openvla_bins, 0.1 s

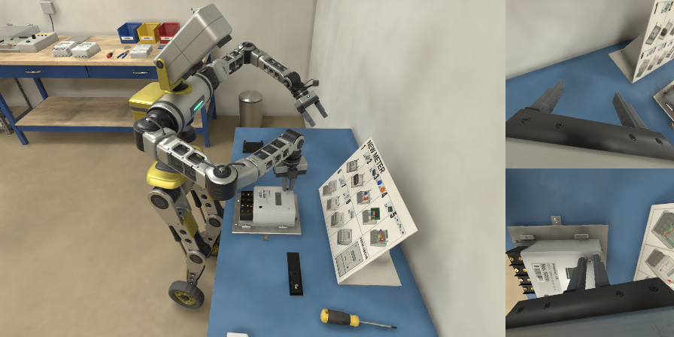R 130 69 1109, 0 77 63, 98 -11 14, 14. L 292 -218 1325, 57 82 2, -66 48 -58, 90. Base. Camera 1737, 0 -77 -64

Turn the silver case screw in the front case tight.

128 128 128 128 97 102 34 128 128 128 128 128 128 209 128 128 128
